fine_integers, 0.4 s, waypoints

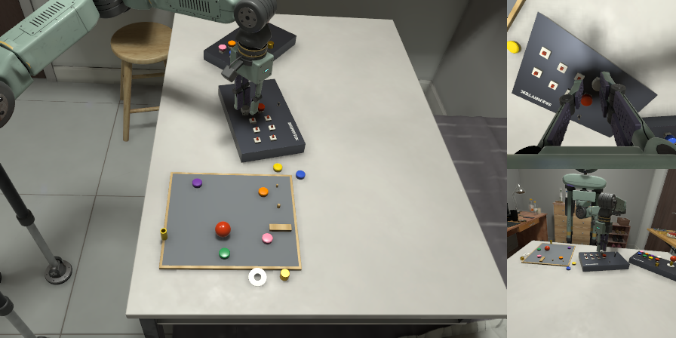R 778 97 78, 0 0 -100, -66 75 0, 26. Camera 649 -707 789, 13 64 -76, 99 -11 7
77783,9684,7842,-11162,29361,16,2589

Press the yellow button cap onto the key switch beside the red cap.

83024,-3137,6769,-17617,26016,-18,2589
